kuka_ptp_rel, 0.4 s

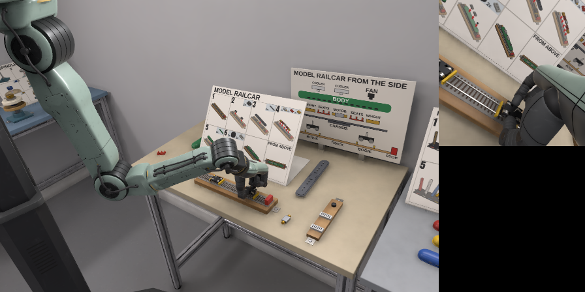R joints 43 4 105 29 -85 -50, 489 -231 33, 0 0 -100, 98 19 0, 12, tips 23 34 129, 24 76 130, 8 54 76, -13 52 67. Torso joints 728. Base. Camera -63 -879 723, 49 71 -51, 78 -62 -12

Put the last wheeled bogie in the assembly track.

PTP_REL {A1 -0.07, A2 -0.03, A3 -0.48, A4 0.10, A5 0.35, A6 -0.40}
GRIP(0.0)
